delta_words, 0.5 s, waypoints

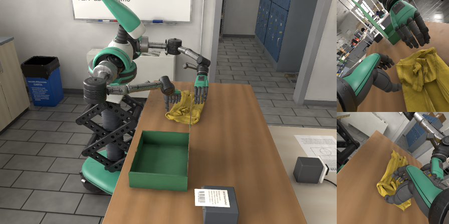R 12 707 1324, 2 99 13, 29 -13 95, 61, tips 15 10 124, 21 86 126, 4 85 125, -12 85 122, -28 86 109. L 167 701 1379, -2 99 -17, 18 17 97, 62, tips 15 -8 125, 21 -87 126, 4 -85 125, -12 -85 122, -27 -86 109. Base. Camera 1597, 0 49 87, 100 -1 0

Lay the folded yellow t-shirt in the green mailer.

R right 1 down 15 away 10 tipaway 0 close 15t500507500i500491500m500492500r500492500l500492500 L left 9 down 16 near 56 tipaway 2 cw 2 close 15t500491500i500509500m500508500r500508500l500506500 B500500500
